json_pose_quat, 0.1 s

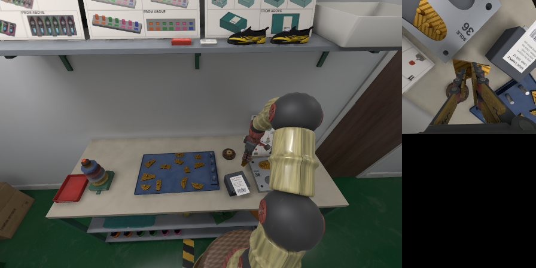R 532 -284 134, 0 1 -100, -59 81 1, 10. Base. Camera 55 164 950, 67 -21 -72, -30 -95 0
{"arm": {"position": [0.532, -0.284, 0.134], "rotation": [0.004, -0.312, 0.950, 0.005], "gripper": 0.010}, "base": [0.000, 0.000, 0.000]}

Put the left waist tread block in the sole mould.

{"arm": {"position": [0.525, -0.329, 0.135], "rotation": [0.000, -0.377, 0.926, 0.002], "gripper": 0.007}}
